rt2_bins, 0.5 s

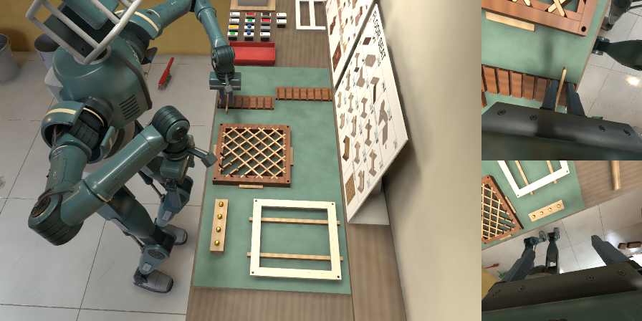R 360 -298 1188, 0 0 -100, 0 -100 0, 110. L 328 271 915, 0 1 -100, -99 -14 0, 18. Base. Camera 638 -868 2057, -14 60 -79, 98 20 -2

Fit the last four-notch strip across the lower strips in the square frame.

0 128 128 128 128 128 128 0 124 156 124 128 128 128 214 128 128 128
